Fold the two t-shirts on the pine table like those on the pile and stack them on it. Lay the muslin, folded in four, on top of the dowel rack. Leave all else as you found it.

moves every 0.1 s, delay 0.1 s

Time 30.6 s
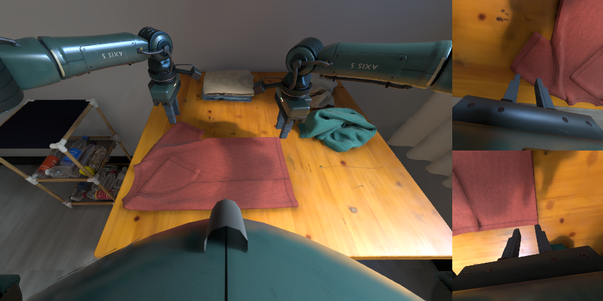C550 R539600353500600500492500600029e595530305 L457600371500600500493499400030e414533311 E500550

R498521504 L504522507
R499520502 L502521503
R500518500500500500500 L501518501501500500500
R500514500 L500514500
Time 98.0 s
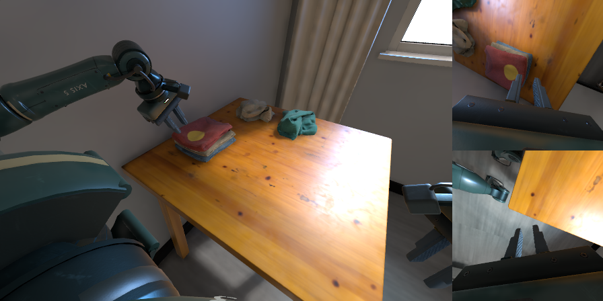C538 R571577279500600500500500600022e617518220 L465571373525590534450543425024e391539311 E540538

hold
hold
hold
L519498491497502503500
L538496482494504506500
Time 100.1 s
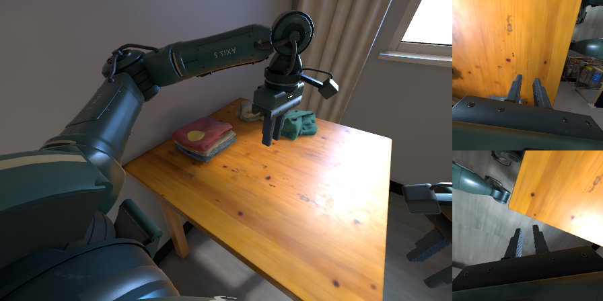C538 R571577279500600500500500600022e617518220 L525564344500600500428500431024e452528348 E540538

B499495506
B499491511
B499488516
B498484521
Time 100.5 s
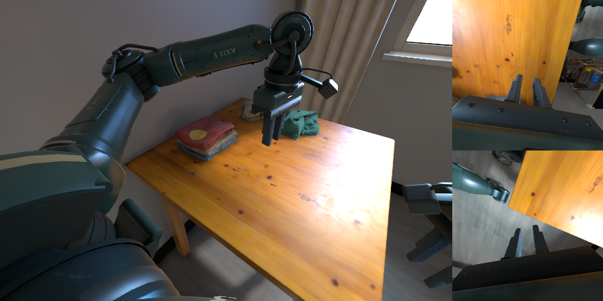C538 R571577279500600500500500600022e617518220 L525564345501600500428500431024e453528349 E540538

B497481525
B497478529
B498475532
B497472536
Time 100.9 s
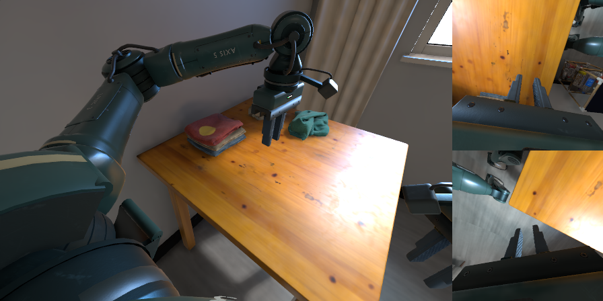C538 R571577279500600500500500600022e616518220 L525564345501600500428500431024e453528349 E540538

B497470539
B497468542
B497465545
B496464547
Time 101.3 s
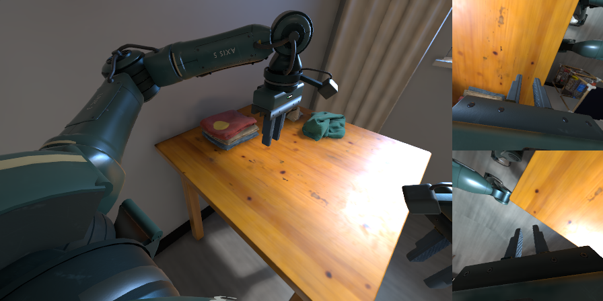C538 R571577279500600500500500600022e617518220 L525564345501600500428500431024e452528348 E540538

B496463548
B496462549
B497461550
B497460552
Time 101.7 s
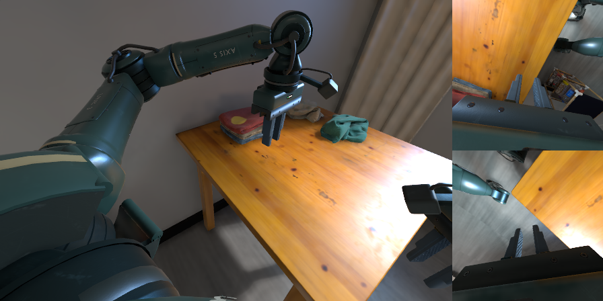C538 R571577279500600500500500600022e615518220 L525564345501600500428500431024e453528350 E540538

B496461551
B496461550
B496462549
B497463549
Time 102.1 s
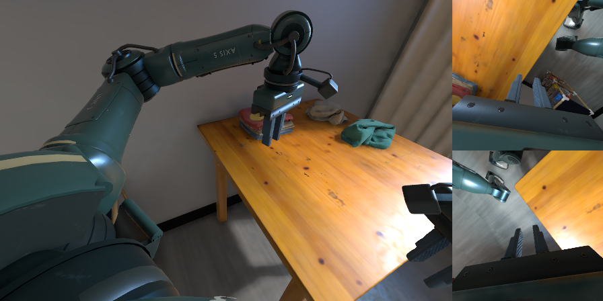C538 R571577279500600500500500600022e616518220 L525564345501600500428500431024e453528350 E540538

B497465546
B497466544
B496468542
B496470539
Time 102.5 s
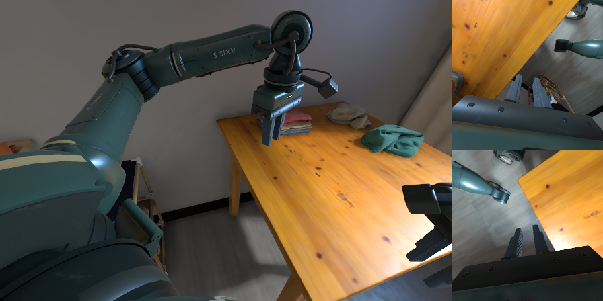C538 R571577279500600500500500600022e616518220 L525564345501600500428500431024e453528350 E540538

B497473535
B498475532
B498478528
B498481524
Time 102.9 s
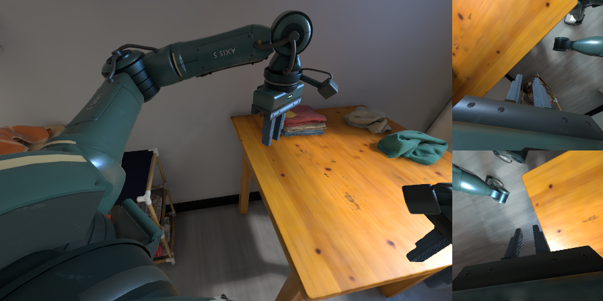C538 R571577279500600500500500600022e616518220 L525564345501600500428500431024e452528349 E540538

B498485520
B498489516
B499492511
B499495506
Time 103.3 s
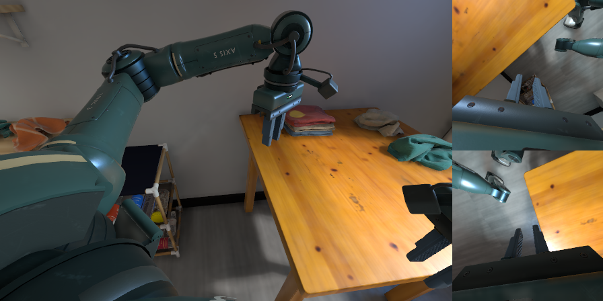C538 R571577279500600500500500600022e617518220 L525564345501600500428500431024e452528348 E540538

hold
B500497504
B502493510
B502489517
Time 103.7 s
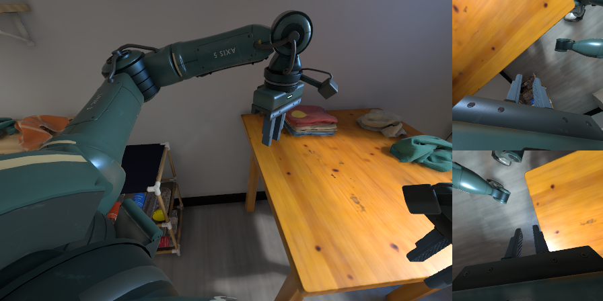C538 R571577279500600500500500600022e617518220 L525564345501600500428500431024e453528348 E540538

B503485522
B503481528
B504477533
B505474538
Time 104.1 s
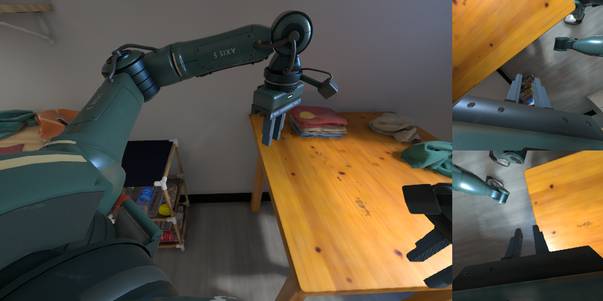C538 R571577279500600500500500600022e616518219 L525564345501600500428500431024e453528349 E540538

B506472542
B507470546
B507467549
B507465552
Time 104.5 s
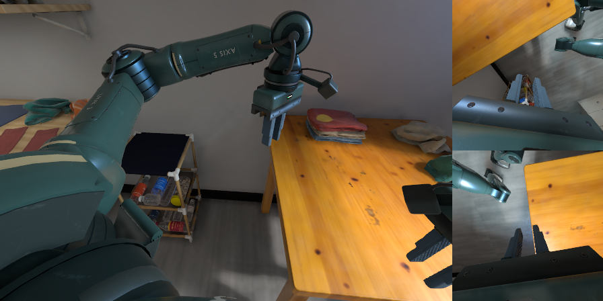C538 R571577279500600500500500600022e617518220 L525564345501600500428500431024e452528348 E540538

B508463555
B508463556
B509462557
B509462557
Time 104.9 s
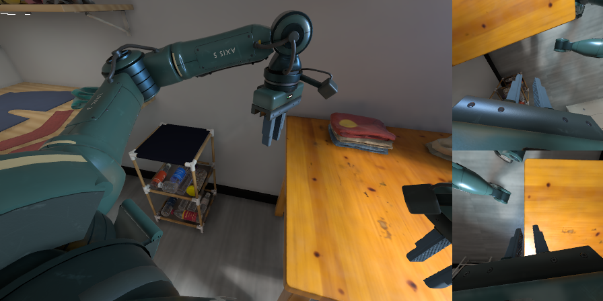C538 R571577279500600500500500600022e615518219 L525564345501600500428500431024e453528350 E540538

B508463556
B508463556
B508464554
B507465552
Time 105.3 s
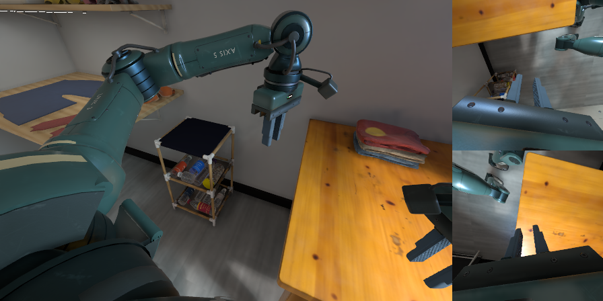C538 R571577279500600500500500600022e615518219 L525564345501600500428500431024e453528350 E540538

B507468548
B506470545
B506472541
B505475537
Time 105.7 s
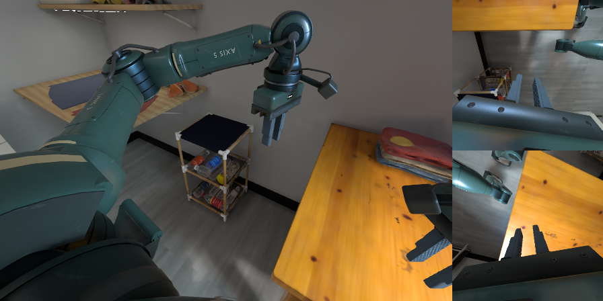C538 R571577279500600500500500600022e616518219 L525564345501600500428500431024e453528349 E540538

B504479532
B503483527
B503486521
B502490515
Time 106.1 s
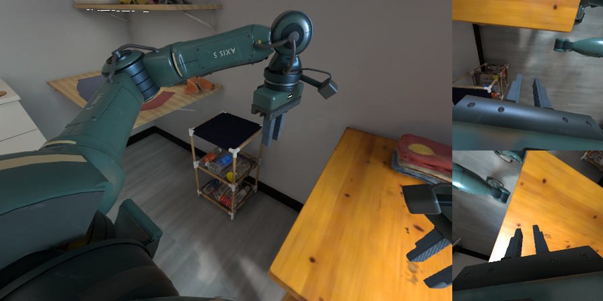C538 R571577279500600500500500600022e616518220 L525564345501600500428500431024e452528349 E540538

B501494509
hold
B501497500
B501494500
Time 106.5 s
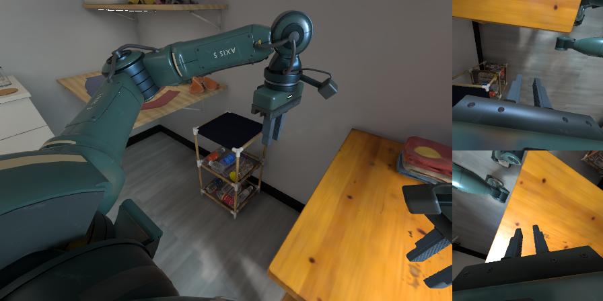C538 R571577279500600500500500600022e617518220 L525564345501600500428500431024e452528348 E540538

B502490500
B504486500
B505482500
B506479501
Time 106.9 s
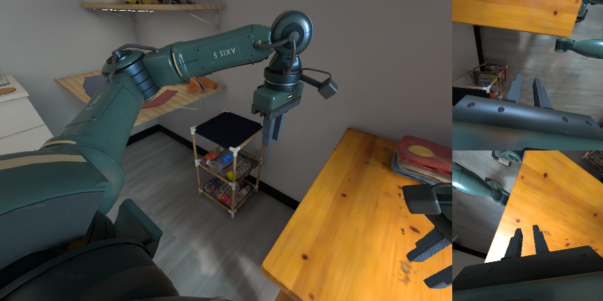C538 R571577279500600500500500600022e616518221 L525564345501600500428500431024e451528348 E540538

B506476501
B507473500
B508470500
B509467500
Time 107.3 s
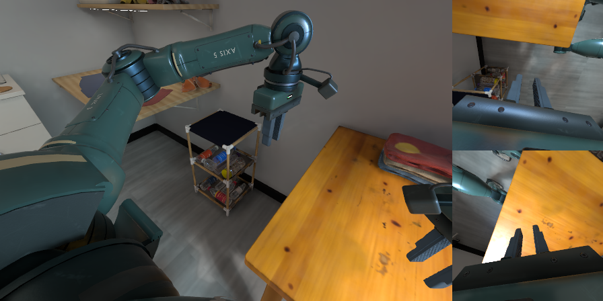C538 R571577279500600500500500600022e616518221 L525564345501600500428500431024e451528349 E540538

B509465501
B509464501
B510463500
B510462500
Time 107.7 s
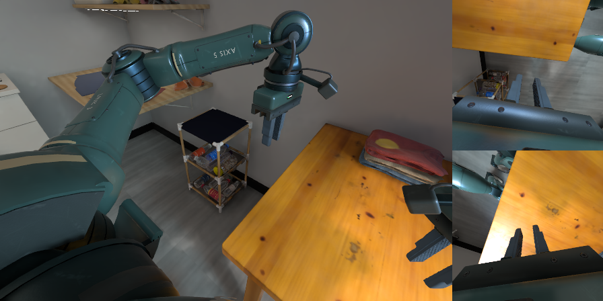C538 R571577279500600500500500600022e615518221 L525564345501600500428500431024e450528349 E540538

B510462500
B510462501
B510462501
B510463501
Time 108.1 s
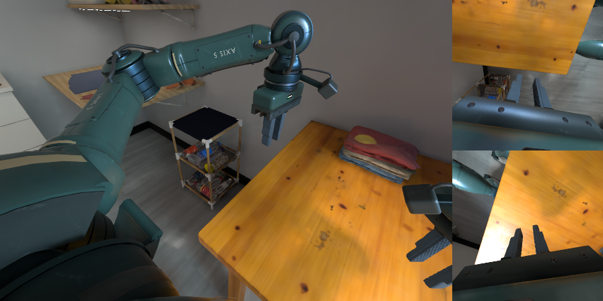C538 R571577279500600500500500600022e615518221 L525564345500600500428500431024e450528349 E540538

B509464500
B509465500
B509467500
B508469500
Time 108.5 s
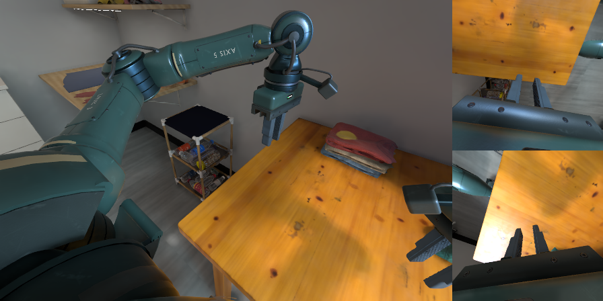C538 R571577279500600500500500600022e615518221 L525564345500600500428500431024e450528349 E540538

B507472500
B507475501
B506478501
B505482500
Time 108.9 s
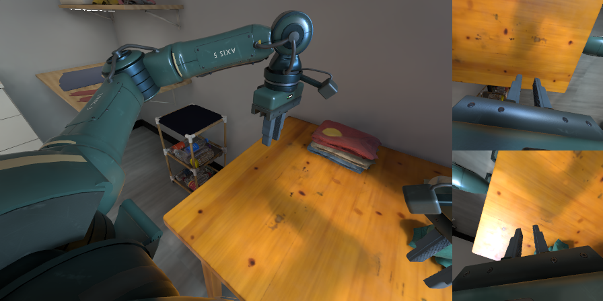C538 R571577279500600500500500600022e616518221 L525564345500600500428500431024e451528348 E540538

B504485500
B503489500
B502493500
hold
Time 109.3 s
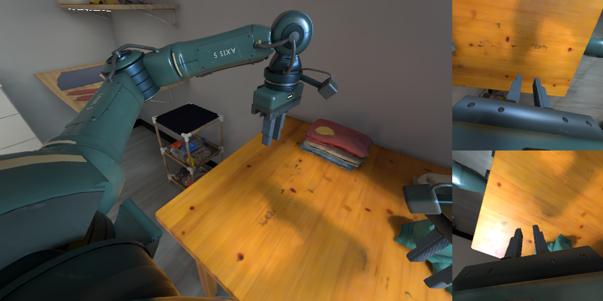C538 R571577279500600500500500600022e616518221 L525564345500600500428500431024e452528348 E540538

hold
hold
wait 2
E495501
E474506
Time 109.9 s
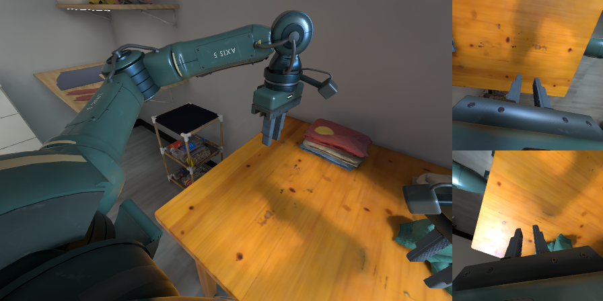C538 R571577279500600500500500600022e617518220 L525564345500600500428500431024e452528348 E540538

E443514
E410523
E389528
E384529
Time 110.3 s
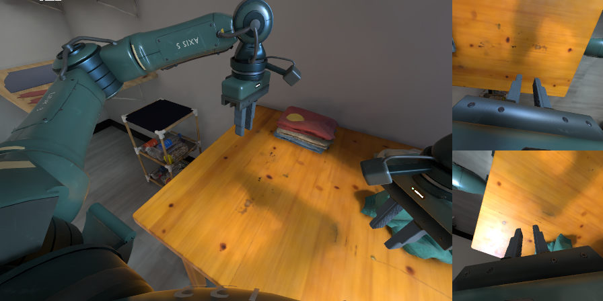C540 R560576293500600500480500598022e617517244 L503563348500600500442500418024e431527337 E529541

E398525
E429518
hold
hold
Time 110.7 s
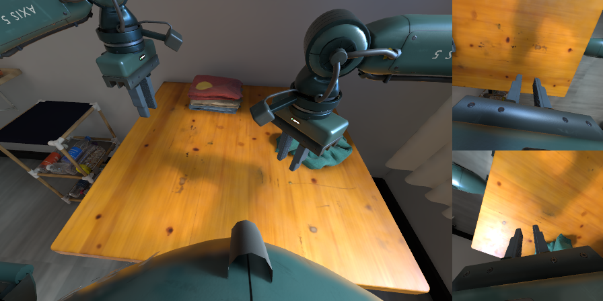C547 R527574315500600500440500580022e600515295 L452561340500600500484500401024e391525299 E503547

hold
hold
hold
hold
R501500502500501500528
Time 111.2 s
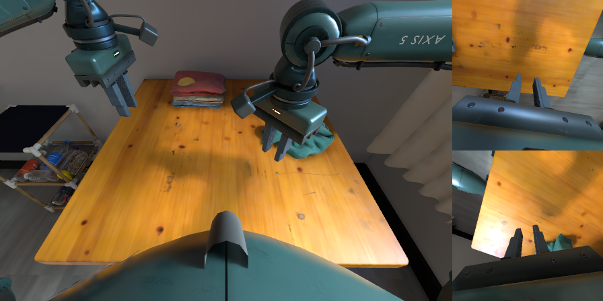C548 R523574316500600500436500576022e596515301 L446561337500600500489500401024e388525293 E500548

R503502515500507500500
R506504528500513500500
R507505534500516500500
R508504535500517500500
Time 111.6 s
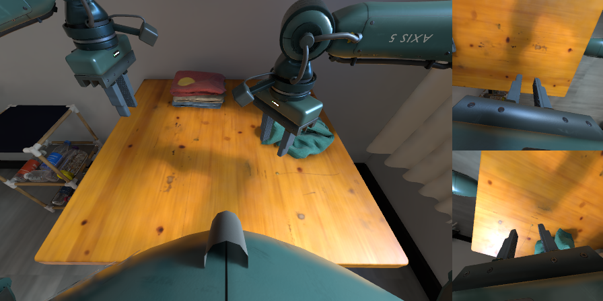C548 R525575324500600500446500584047e596516301 L446561337500600500489500401024e388525293 E500548

R508504535500517500500
R507505534500516500500
R507505534500516500500
R507504534501516500500e492501505
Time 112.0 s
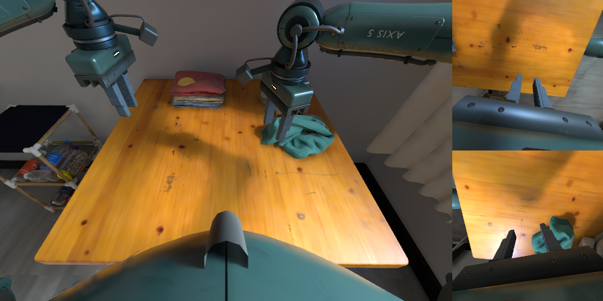C548 R528577339500600499469501595050e594518303 L446561337500600500489500401024e388525293 E500548

R507505530501516500500e491500505
R506507527500516500500
R505511524500511500500
R505514522501506500500
